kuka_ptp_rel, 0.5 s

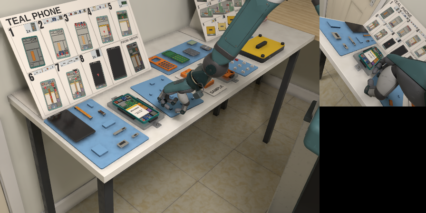R joints 86 36 121 -14 0, 111 -513 845, 0 0 -100, 7 -100 0, 10, tips 18 29 107, 17 65 108, 6 43 74. Torso joints 628. Base. Camera 914 -82 1507, -70 -42 -58, -55 83 7

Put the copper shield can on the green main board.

PTP_REL {A1 0.13, A2 0.03, A3 -0.10, A4 0.08, A5 -0.09}
GRIP(9.9)
SET_base({forward 143.1, left -20.9, turn_left -17.15})
